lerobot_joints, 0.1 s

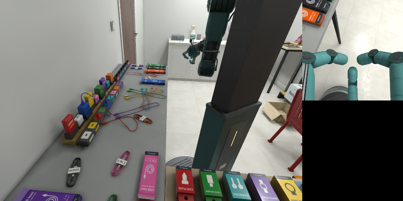R joints 44 10 106 55 -80 83, 506 -246 194, 61 -26 -75, -61 -76 -24, 20, tips 0 -19 136, 15 9 136, -16 9 136. Torso joints 811. Base. Camera -480 605 580, 76 -39 -53, -45 -89 1
{"j1.pos": 44.2, "j2.pos": 10.3, "j3.pos": 105.9, "j4.pos": 54.9, "j5.pos": -79.6, "j6.pos": 82.9, "grip.pos": 13, "thumb_x.pos": 0.0, "thumb_y.pos": -18.5, "thumb_z.pos": 136.3, "index_x.pos": 15.3, "index_y.pos": 8.8, "index_z.pos": 136.1, "middle_x.pos": -15.7, "middle_y.pos": 9.0, "middle_z.pos": 136.3, "t1.pos": 811.0, "forward.pos": 0.0, "left.pos": 0.0, "turn_left.pos": 0.0}

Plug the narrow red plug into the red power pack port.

{"j1.pos": 44.1, "j2.pos": 10.7, "j3.pos": 104.9, "j4.pos": 54.8, "j5.pos": -79.3, "j6.pos": 82.6, "grip.pos": 13, "thumb_x.pos": 0.0, "thumb_y.pos": -18.5, "thumb_z.pos": 136.4, "index_x.pos": 15.2, "index_y.pos": 8.6, "index_z.pos": 136.1, "middle_x.pos": -15.1, "middle_y.pos": 8.6, "middle_z.pos": 136.0, "t1.pos": 811.0, "forward.pos": -5.3, "left.pos": 0.0, "turn_left.pos": 0.4}
